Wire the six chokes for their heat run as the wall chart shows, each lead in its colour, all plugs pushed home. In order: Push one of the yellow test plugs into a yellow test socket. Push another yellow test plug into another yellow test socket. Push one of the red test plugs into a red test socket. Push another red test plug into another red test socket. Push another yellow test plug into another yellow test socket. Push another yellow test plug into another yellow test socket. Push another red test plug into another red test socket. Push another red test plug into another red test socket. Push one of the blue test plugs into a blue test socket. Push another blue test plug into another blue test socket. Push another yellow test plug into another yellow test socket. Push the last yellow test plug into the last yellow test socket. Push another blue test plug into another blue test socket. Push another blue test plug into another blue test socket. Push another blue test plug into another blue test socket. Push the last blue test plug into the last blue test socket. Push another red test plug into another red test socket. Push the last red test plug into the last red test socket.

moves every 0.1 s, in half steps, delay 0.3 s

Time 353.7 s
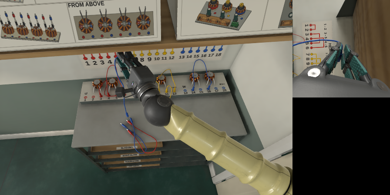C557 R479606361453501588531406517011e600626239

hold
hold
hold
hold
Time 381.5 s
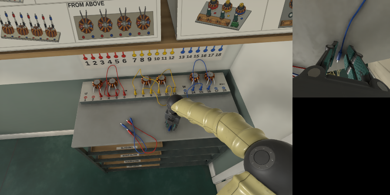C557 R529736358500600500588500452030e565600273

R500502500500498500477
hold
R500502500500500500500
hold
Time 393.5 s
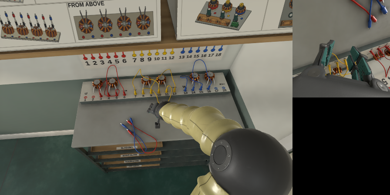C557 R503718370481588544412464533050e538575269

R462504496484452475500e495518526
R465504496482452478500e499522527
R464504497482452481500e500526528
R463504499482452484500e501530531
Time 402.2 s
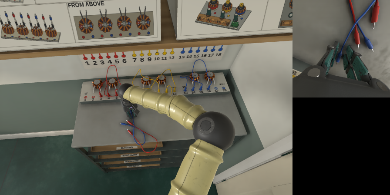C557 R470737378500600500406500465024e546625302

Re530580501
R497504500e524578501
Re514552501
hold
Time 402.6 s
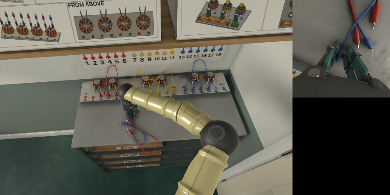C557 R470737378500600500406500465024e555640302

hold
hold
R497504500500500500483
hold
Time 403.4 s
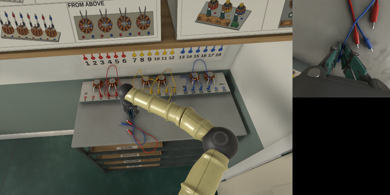C557 R470737378500600500406500465011e559651302

R498462499
R496434499502502501500e506470489
R492418497508508503500e510464485
R489412494513516506500e520458475
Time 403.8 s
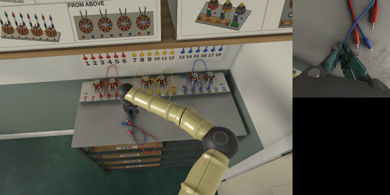C557 R470736378500600500406500465011e559650302

R486416492519524508500e524458470
R483420492526530513500e531462464
R485424493528532517500e534466460
R488426493528534520500e538474459
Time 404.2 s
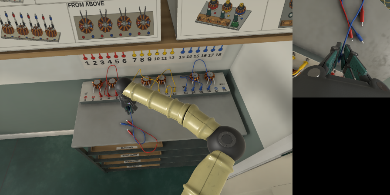C557 R469720377498600506404500471011e561642299

R488428493529534521500e538480459
R485428493530532524500
R487426494529530525500
R487426494529528528500e533490462
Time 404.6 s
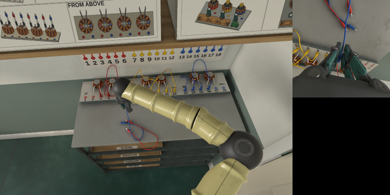C557 R466703376491596527401492494011e568635291

R488424493526526531500e534500463
R489426494527526534500e532502466
R491424495527524534500e530504468
R491424495527522534500e529510470
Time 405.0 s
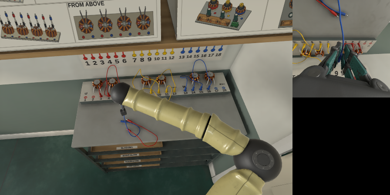C557 R463686374482585550405473513011e574631283

R491424493526518535500e527514473
R492422494524516537500e527520475
R494420495523514539500
R495422496523512541500
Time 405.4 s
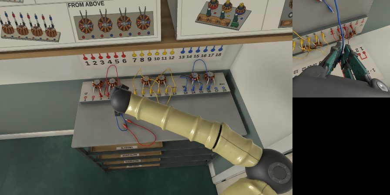C557 R461670373474568569418446522011e581631276

R495420496523510541500
R497420495523506541500
R497420495522504540500e518546494
R498418496521500542500
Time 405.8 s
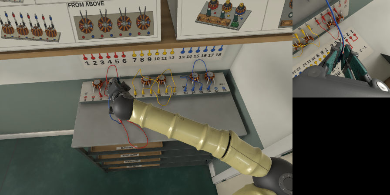C557 R460653372466546582440422518011e586635271

R500416497520498539500
R499412494520496536500
R498414493515496530500
R498422496509498520500
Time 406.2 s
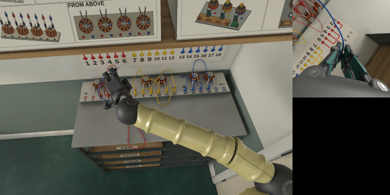C557 R460635370458522588467406507011e590643269

R498438499507498511500
R498458499
R498476499502500501500
hold
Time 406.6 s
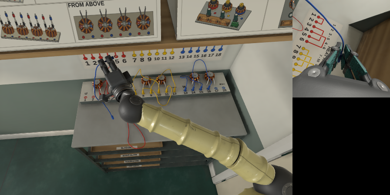C557 R460617369453503588488401497011e591647269

hold
R500500500
hold
hold
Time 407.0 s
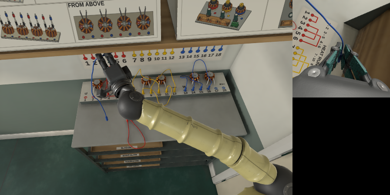C557 R460611368453500588490401495011e590645269

hold
hold
hold
hold
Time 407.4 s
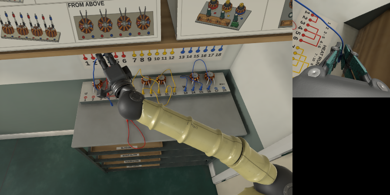C557 R460611368453500588490401495011e590645269

hold
hold
hold
hold
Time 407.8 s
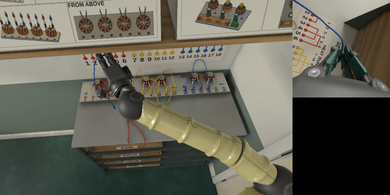C557 R460611369453500588490401495011e590645269

hold
hold
hold
hold
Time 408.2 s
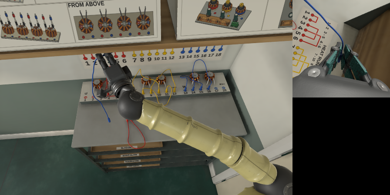C557 R460611369453500588490401495011e590645269

hold
hold
hold
hold
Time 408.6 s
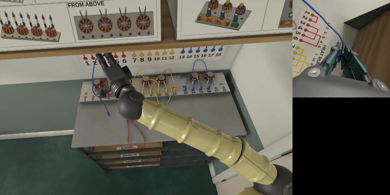C557 R460611369453500588490401495011e590645269

hold
hold
hold
hold
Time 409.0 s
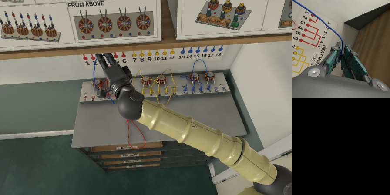C557 R460611369453500588490401495011e590645269

hold
hold
hold
hold
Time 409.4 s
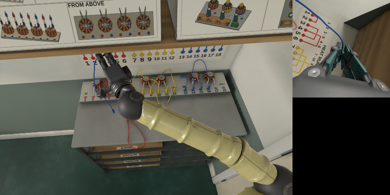C557 R460611369453500588490401495011e590645269

hold
hold
hold
hold
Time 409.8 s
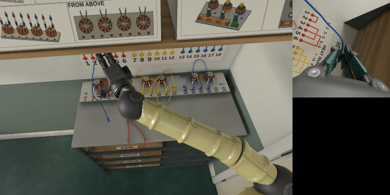C557 R460611369453500588490401495011e590645269

hold
hold
hold
hold
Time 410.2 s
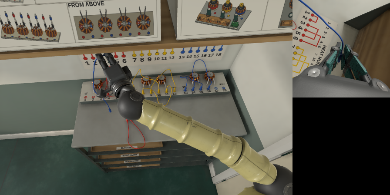C557 R460611369453500588490401495011e590645269

hold
hold
hold
hold
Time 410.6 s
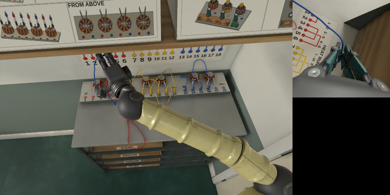C557 R460611369453500588490401495011e590645269

hold
hold
hold
hold
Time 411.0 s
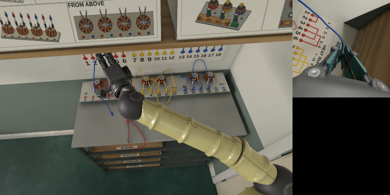C557 R460611369453500588490401495011e590645269

hold
hold
hold
hold
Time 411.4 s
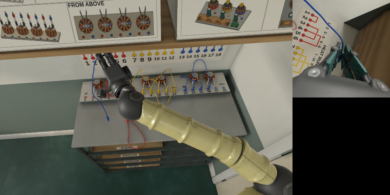C557 R460611369453500588490401495011e590645269

hold
hold
hold
hold
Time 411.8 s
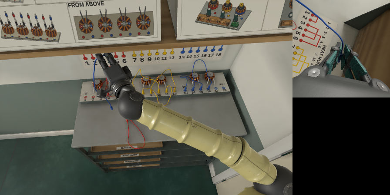C557 R460611369453500588490401495011e590645269

hold
hold
hold
hold
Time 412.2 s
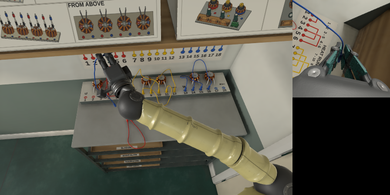C557 R460611369453500588490401495011e590645269

hold
hold
hold
hold
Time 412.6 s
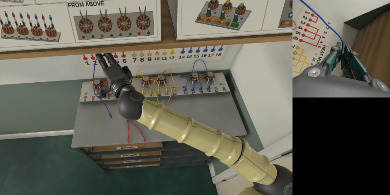C557 R460611369453500588490401495011e590645269

hold
hold
hold
hold
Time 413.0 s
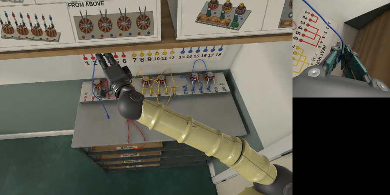C557 R460611369453500588490401495011e590645269

hold
hold
hold
hold
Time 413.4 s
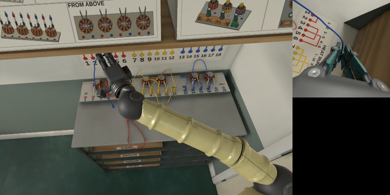C557 R460611369453500588490401495011e590645269

hold
hold
hold
hold
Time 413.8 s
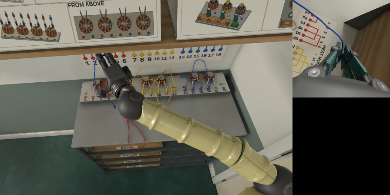C557 R460611369453500588490401495011e590645269

hold
hold
hold
hold
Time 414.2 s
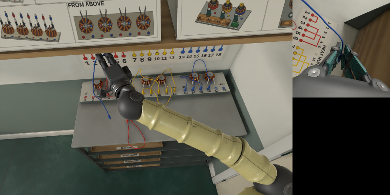C557 R460611369453500588490401495011e590645269

hold
hold
hold
hold
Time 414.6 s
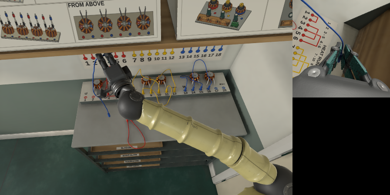C557 R460611369453500588490401495011e590645269

hold
hold
hold
hold
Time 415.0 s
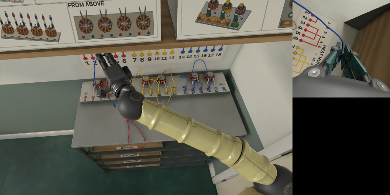C557 R460611369453500588490401495011e590645269

hold
hold
hold
hold
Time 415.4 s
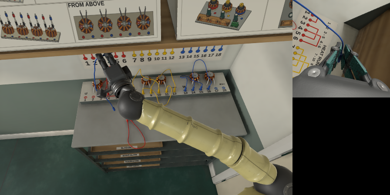C557 R460611369453500588490401495011e590645269

hold
hold
hold
hold
